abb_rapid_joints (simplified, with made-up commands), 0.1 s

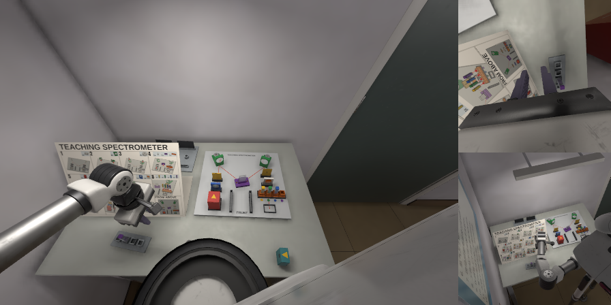R joints -95 106 99 137 85 72 79, 530 152 110, 0 -1 -100, -88 48 -1, 26. Torso joints 684. Base. Head -20 48. Camera 244 -27 654, 63 -23 -74, -34 -94 0
MoveAbsJ [-95.2,106.1,98.7,137.3,84.7,71.8,78.8], v10, fine, tool0;
g_MoveTo 25.9;
Set_torso [684.3];
Set_base [0.0,0.0,0.0];
Set_head [-20.0,47.9];

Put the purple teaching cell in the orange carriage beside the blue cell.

MoveAbsJ [-101.4,105.8,99.9,132.2,84.4,72.3,90.8], v400, fine, tool0;
Set_base [-0.2,0.0,0.0];
